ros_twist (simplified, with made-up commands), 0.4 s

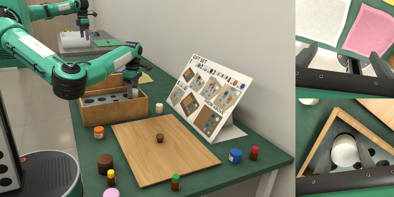R 577 -326 113, 0 -1 -100, -71 -70 1, 51. L 449 330 280, 0 0 -100, 17 -99 0, 110. Base. Camera 273 -1268 544, 34 84 -42, 93 -37 1

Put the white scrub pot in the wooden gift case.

right_twist: {linear: {x: -0.002, y: 0.003, z: -0.010}, angular: {x: 0.00, y: 0.00, z: 0.00}}
right_gripper: {position: 0.041}
left_twist: {linear: {x: 0.000, y: 0.000, z: 0.000}, angular: {x: 0.00, y: 0.00, z: 0.00}}
left_gripper: {position: 0.110}
cmd_vel: {linear: {x: 0.000, y: 0.000}, angular: {z: 0.000}}
